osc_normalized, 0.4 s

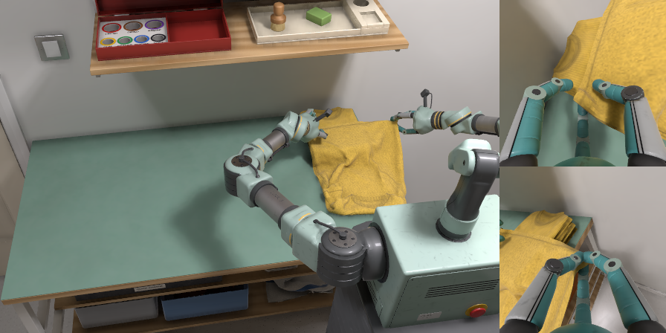R 749 -210 860, 68 56 -47, 12 -72 -69, 0, tips 0 -4 148, 5 4 148, -10 7 148. L 731 88 872, 64 -48 -60, -68 -72 -15, 35, tips 0 26 147, 22 -13 147, -22 -13 147. Base. Camera -551 503 1993, 70 -11 -70, -14 -99 1

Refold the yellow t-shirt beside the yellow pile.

[0.000, 0.000, 0.000, 0.000, 0.000, 0.000, 0.45, 0.000, 0.000, 0.000, 0.000, 0.000, 0.000, 0.000, 0.000, 0.000, -0.008, 0.003, -0.016, 0.001, -0.014, -0.003, 0.77, 0.000, -0.051, 0.000, -0.040, 0.023, 0.000, 0.038, 0.022, 0.001, 0.000, 0.000, 0.000]
